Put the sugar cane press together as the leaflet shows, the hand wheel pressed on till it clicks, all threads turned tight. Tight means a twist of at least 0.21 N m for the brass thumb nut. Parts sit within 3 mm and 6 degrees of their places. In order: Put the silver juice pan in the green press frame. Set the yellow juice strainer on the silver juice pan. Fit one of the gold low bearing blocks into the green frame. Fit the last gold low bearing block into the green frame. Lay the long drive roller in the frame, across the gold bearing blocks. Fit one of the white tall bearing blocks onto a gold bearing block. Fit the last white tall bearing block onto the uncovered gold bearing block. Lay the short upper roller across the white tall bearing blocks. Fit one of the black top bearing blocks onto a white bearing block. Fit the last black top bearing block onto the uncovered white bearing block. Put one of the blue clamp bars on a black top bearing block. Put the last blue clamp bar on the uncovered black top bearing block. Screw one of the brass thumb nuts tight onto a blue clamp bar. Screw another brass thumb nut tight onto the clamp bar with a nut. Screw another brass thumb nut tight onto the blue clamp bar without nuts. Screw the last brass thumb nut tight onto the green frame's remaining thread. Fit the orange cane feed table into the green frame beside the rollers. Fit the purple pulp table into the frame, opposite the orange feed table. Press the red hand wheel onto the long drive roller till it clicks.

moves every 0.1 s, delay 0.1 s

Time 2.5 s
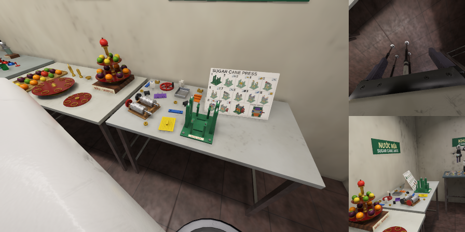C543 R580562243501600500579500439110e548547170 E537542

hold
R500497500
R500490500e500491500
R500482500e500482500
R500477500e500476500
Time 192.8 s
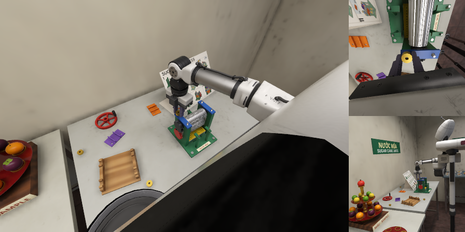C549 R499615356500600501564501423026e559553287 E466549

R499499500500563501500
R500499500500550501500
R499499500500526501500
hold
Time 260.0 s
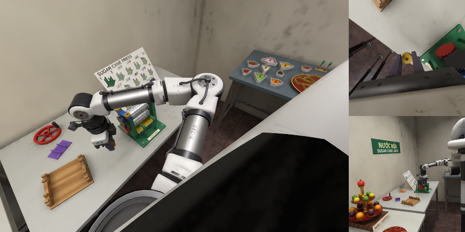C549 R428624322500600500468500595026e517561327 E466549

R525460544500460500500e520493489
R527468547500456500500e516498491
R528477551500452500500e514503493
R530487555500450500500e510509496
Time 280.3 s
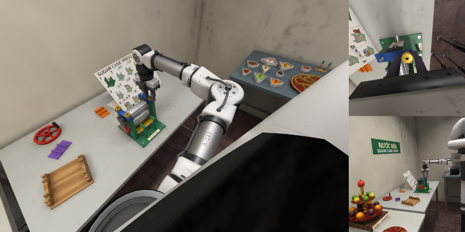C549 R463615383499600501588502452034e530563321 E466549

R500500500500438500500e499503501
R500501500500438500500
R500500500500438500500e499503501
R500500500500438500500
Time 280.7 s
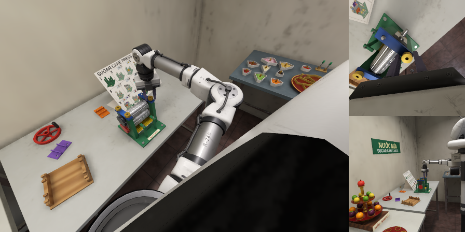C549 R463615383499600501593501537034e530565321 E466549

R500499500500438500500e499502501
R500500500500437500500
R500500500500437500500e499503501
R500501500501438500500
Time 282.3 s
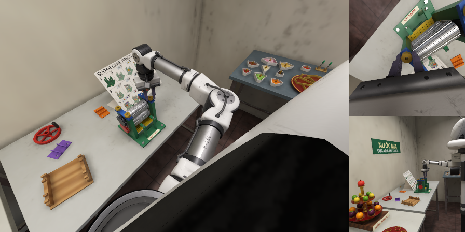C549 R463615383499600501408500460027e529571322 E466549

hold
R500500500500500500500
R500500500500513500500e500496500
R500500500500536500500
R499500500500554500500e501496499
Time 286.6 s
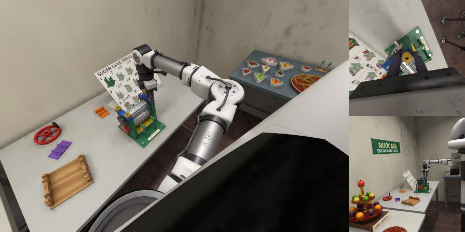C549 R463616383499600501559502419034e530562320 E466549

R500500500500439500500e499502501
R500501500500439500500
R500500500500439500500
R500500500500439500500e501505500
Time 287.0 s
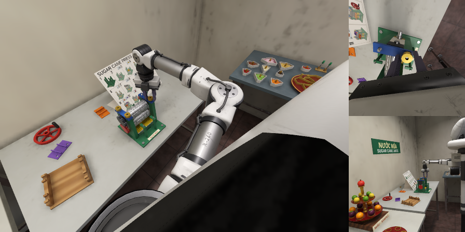C549 R463615383499600501600501491034e530564321 E466549

R500500500500439500500
R500500500500439500500e500502500
R499500500500439500500
R500500500501439500500e499502501
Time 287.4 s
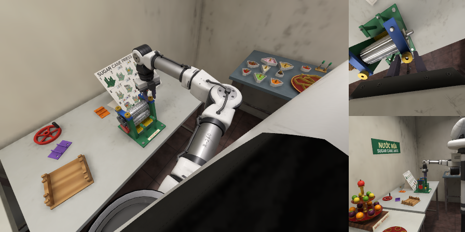C549 R463615383499600501572500570034e530566321 E466549

R500500500500439500500
R501500500500439500500e500501500
R500500500500439500500
R500500500501439500500
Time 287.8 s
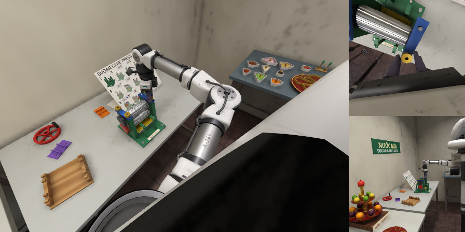C549 R463615383499600501494499600034e530567321 E466549

R499500500500439500500e499503501
R500500500500439500500
R500500500500439500500e500500500
R500501499500439500500
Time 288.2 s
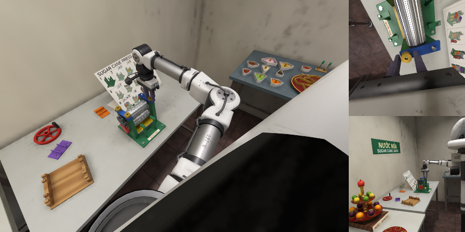C549 R463615383499600501421499561034e529569322 E466549

R500500500500452500466
R500500500500475500500
hold
hold
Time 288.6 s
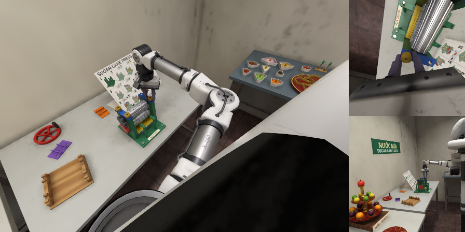C549 R463615383499600501401499511027e529570322 E466549

hold
hold
R499500500501512500500e500496500
R499500500501534500500
R499500500500551500500e502496498
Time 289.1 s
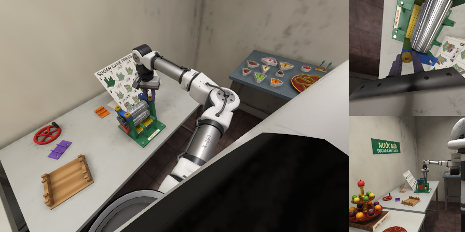C549 R463616383499600501403499523026e529570322 E466549

R500500500500557500500
R500500500500558500500e501496499
R499500500500558500500
R499500500500558500500e501497499
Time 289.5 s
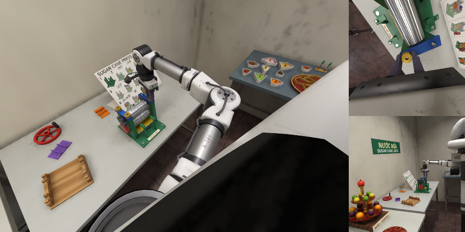C549 R463616383499600501448499585026e530569321 E466549

R499500500500558500500
R499500500500559500500e499495500
R500500500500559500500
R500500500500558500500e501496499
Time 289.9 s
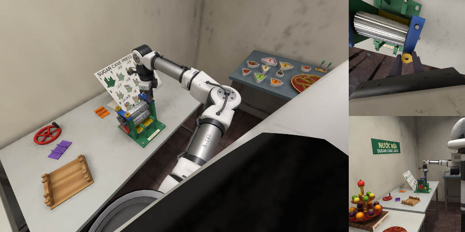C549 R463615383499600501527499596026e530568321 E466549

R500500500500558500500
R499500500500558500500e499493500
R499500500500558500500
R500500500500558500500
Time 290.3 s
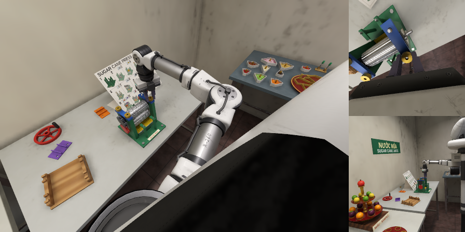C549 R463616383499600501588501547026e530567321 E466549

R500500500500559500500e500494499
R500500500500559500500
R500500500500558500500
R500499500500558500500e499494500
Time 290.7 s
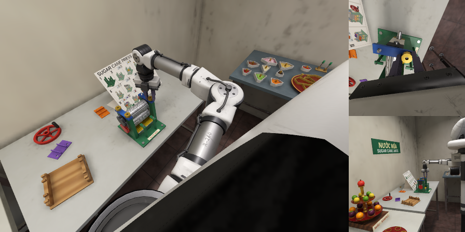C549 R463615383499600501594501467026e530564321 E466549

R500499500500558500500
R500499500500554500500
R500499500500546500500e499495500
R500499500500537500500
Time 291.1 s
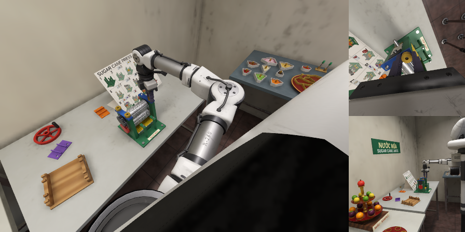C549 R463616383499600501545502411026e530563320 E466549

R500499500500530500500
R500499500500524500500
R500499500500518500500e500496499
R500499500500512500500
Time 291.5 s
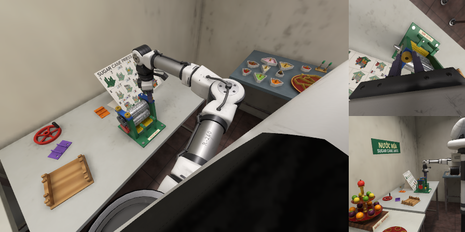C549 R463616383499600501509501400027e530562320 E466549

hold
hold
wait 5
R500500500500501500510
R500500500500501500509
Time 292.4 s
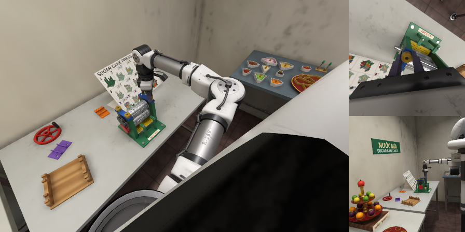C549 R463616383499600501502501400027e530561320 E466549

hold
hold
R500500500
hold
hold
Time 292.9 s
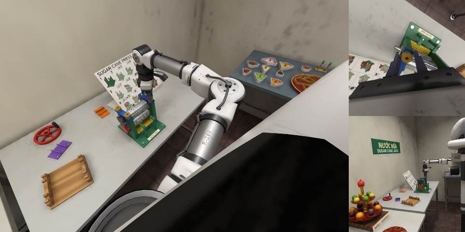C549 R463616383499600501501501400036e529561320 E466549

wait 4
R500501500
hold
hold
hold
R500492500
R500484500
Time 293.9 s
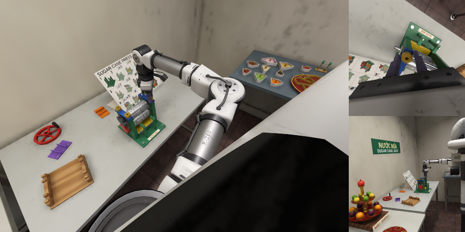C549 R463616383499600501501501400036e530561320 E466549

R500480500
R500484500
R500491500
R500497500
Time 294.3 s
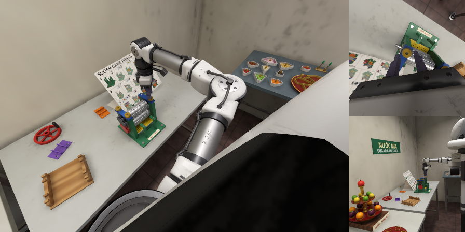C549 R463609383499600501501501400036e529558320 E466549

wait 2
B502499500
B507496500
B514491500
B522486500
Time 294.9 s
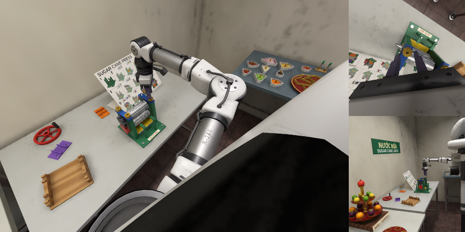C549 R463608383499600501501501400036e529558321 E466549

B530481500
B537476500
B543472501
B548469501
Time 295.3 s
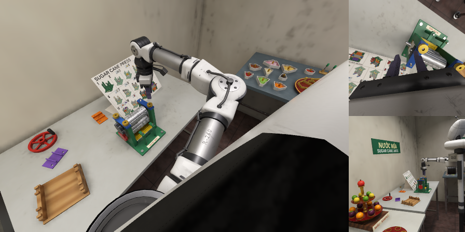C549 R463608383499600501501501400036e529558320 E466549

B552466500
B556464500
B560462500
B562460501
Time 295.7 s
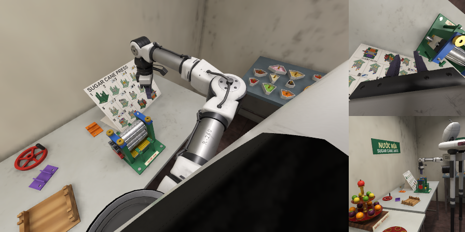C549 R463608383499600501501501400036e529558320 E466549

B563459500
B563459500
B562460500
B560461501
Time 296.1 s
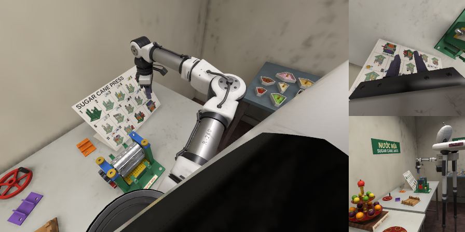C549 R463609383499600501501501400036e529558320 E466549

B557463501
B553466500
B549469500
B544472500
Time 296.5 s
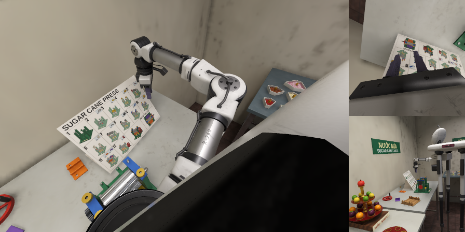C549 R463609382499600501501501400036e529558320 E466549

B538475500
B531480500
B524485500
B516490500
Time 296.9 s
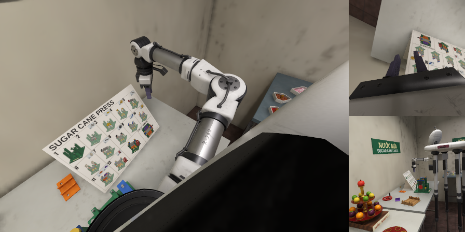C549 R463609382499600501501501400036e529558320 E466549

B508494500
hold
hold
hold
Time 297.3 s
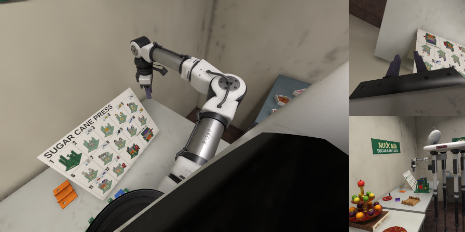C549 R463609382499600501501501400036e529558320 E466549

hold
hold
hold
hold
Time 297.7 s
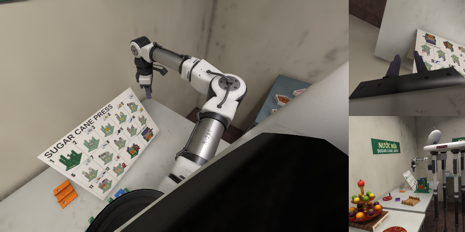C549 R463609383499600501501501400036e529558320 E466549

E502500
E517500
E544500
E579500
E612500
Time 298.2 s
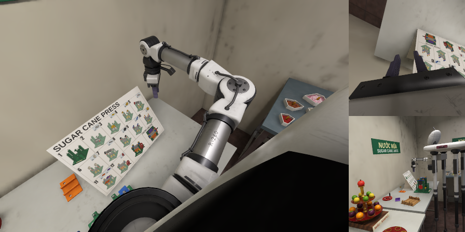C549 R477609385499600501492501400036e537558316 E471549

E638500
E652500
E654500
E644500
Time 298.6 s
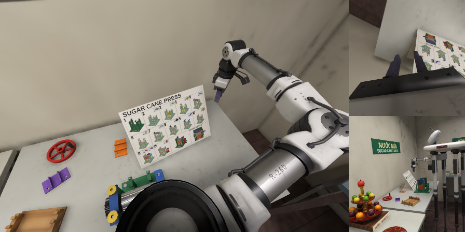C549 R561609370500600501441501420036e576558280 E502549

E623500
E591500
E555500
hold
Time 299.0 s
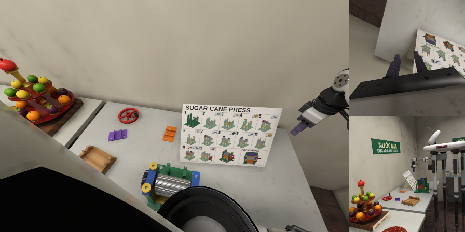C549 R620609321501600501409501458036e590558235 E531549

hold
hold
hold
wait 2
R495489505500498500507
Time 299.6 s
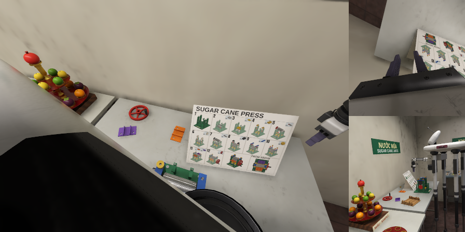C549 R625609313501600501407501463036e590558229 E534549

R489477511500495500500
R479463520500489500500
R472456527500482500500e497478522
R463461536500474500500e497480530
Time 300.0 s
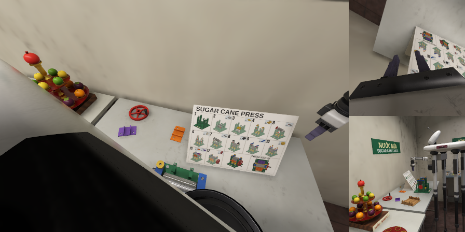C549 R621600317501600501410501456043e590555232 E534549

R457471541500467500500e498487536
R452484545499460500500e498495539
R451492546499455500500e498499542
R450498547499452501500e496502545
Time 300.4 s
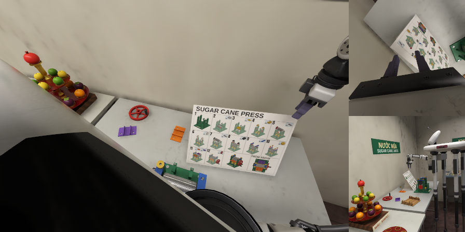C549 R604588333501600501438501422043e589549245 E534549

R450500547500451501500e494504547
R450503547500452501500e492508547
R450504547500454501500e488506550
R451505547500459500500
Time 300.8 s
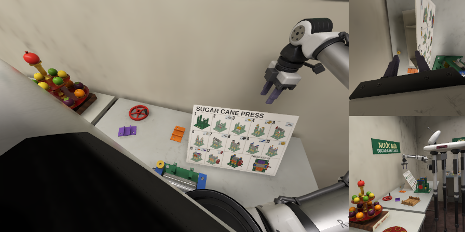C549 R583587352500600500501500400043e587550264 E534549

R452508545500464500500
R460524538500473500500
R470542528500482501500e491520527
R484557515e500527511
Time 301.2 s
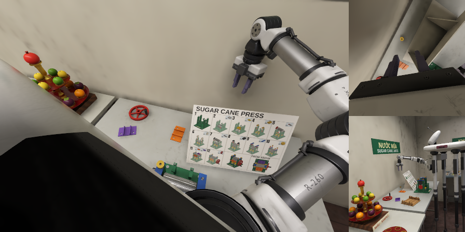C549 R565592371500600500550499414043e581554284 E534549

R494564505501497500500e505530503
R499568500e507534498
R500568499e506534496
R500566499e503533500
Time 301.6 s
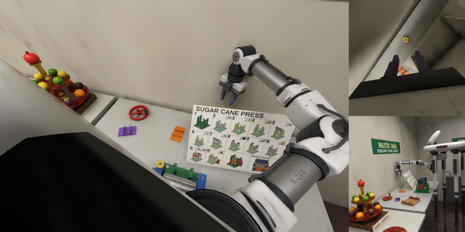C549 R560617375500600500557500418043e582566287 E534549

R501561499
R500548500
R500532500
R500515500
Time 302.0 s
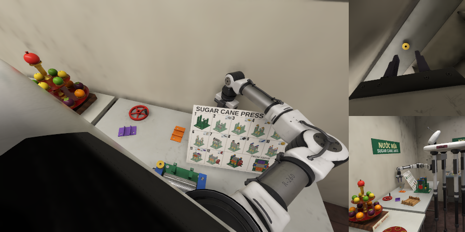C549 R560642375500600500557500418043e582579287 E534549

hold
hold
hold
hold
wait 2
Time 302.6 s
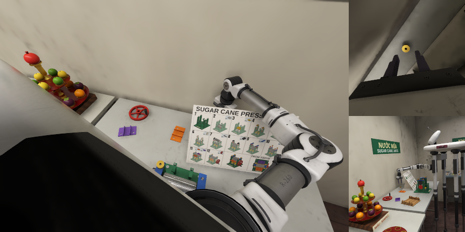C549 R561646375500600500557500418043e582581287 E534549

Re500487501
Re498470505
Re496457505
R500500500e492449508
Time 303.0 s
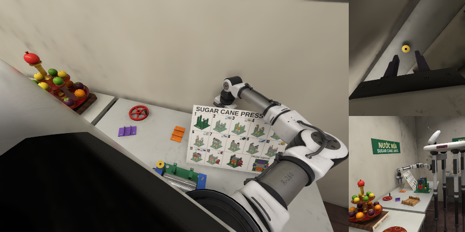C549 R560646375500600500557500418043e582577287 E534549

Re488450510
Re486459510
R501499500e484462510
Re481463511
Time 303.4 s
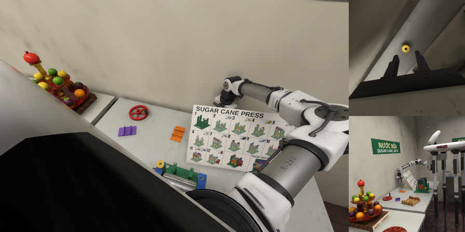C549 R560646375500600500557500418043e578558291 E534549

Re479467512
Re477469512
Re477473513
Re479478511
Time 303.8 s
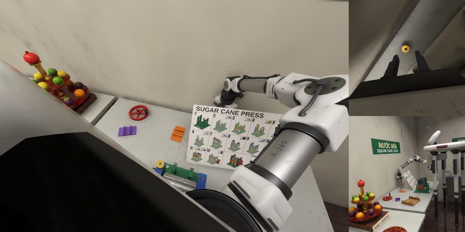C549 R560645375500600500557500418043e570544296 E534549

R501499500
hold
hold
hold
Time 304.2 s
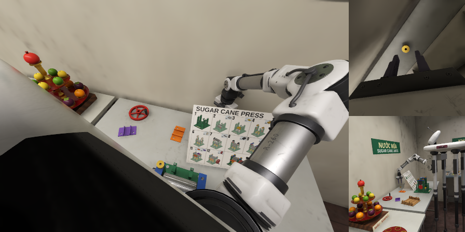C549 R561645375500600500557500418043e565538298 E534549

hold
R498507500500504500500
R496515501500508500500e505513503
R496527501500509500500e510525504
R498533501500507499500e513532503
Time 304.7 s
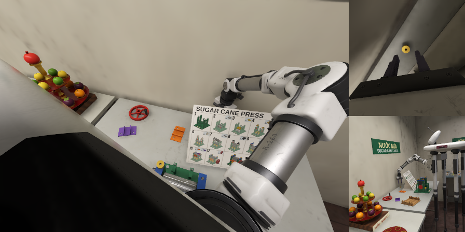C549 R560648375500600500552500415043e565541299 E534549

R499531500500504500500e513533502
R499524500e511527500
R500518500e508521499
R500513500e505515500
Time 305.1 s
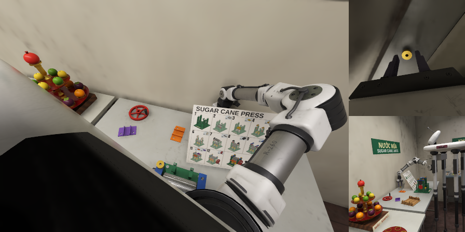C549 R559660375500600500546500411043e570553300 E534549

R500508500e503510500
hold
hold
hold
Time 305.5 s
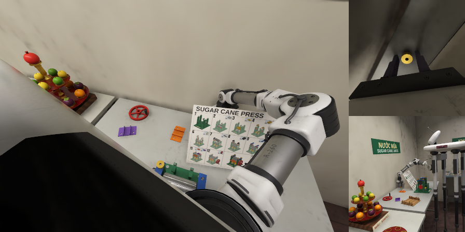C549 R559664375500600500546500411043e572557299 E534549

R500500500500500500460
R500500500500500500460
R500500500500500500460
hold
R500500500500500500463
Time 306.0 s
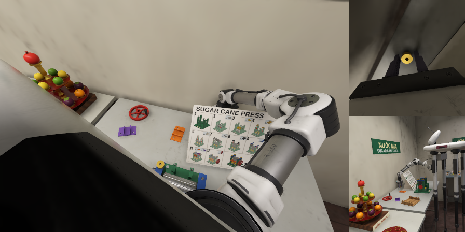C549 R559663375500600500546500411030e572557299 E534549

hold
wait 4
R500494500e503501497
R500487500e506501493
R500483500e508501490
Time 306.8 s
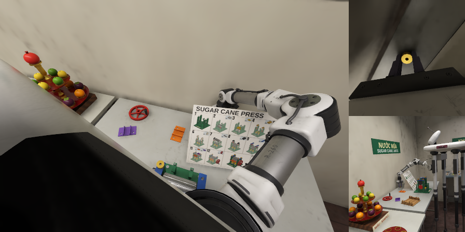C549 R559662375500600500546500411026e572557299 E534549

R500482500e508503491
R500482500e505498493
R500482500e502494495
R499482500
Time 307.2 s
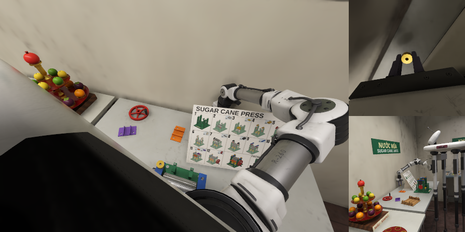C549 R559655375500600500546500411026e575558295 E534549

R500482500
R501482500
R501483500
R500483500
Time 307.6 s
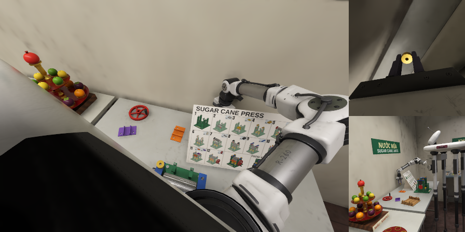C549 R559647375500600500546500411026e575554294 E534549

R499482501
R499482500
R500482500e503499496
R500482500e504499494
